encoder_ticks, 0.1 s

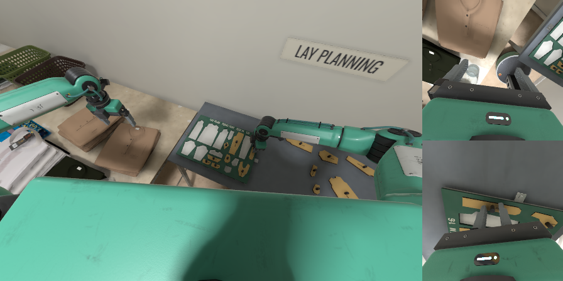R joints 64 43 -99 98 66 -67 150, 522 -217 28, -1 0 -100, -100 -3 1, 28. L joints 69 77 -77 113 -97 85 -144, 486 438 249, 0 0 -100, 0 -100 0, 110. Torso joints 821. Base. Camera 123 6 746, 51 4 -86, 7 -100 0
2771,2533,920,3159,2794,1285,3754,28,2828,2928,1175,3336,940,3010,406,110,821,0,0,2048

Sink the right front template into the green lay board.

2786,2549,929,3182,2806,1267,3740,28,2828,2929,1175,3337,940,3011,406,110,821,0,0,2048
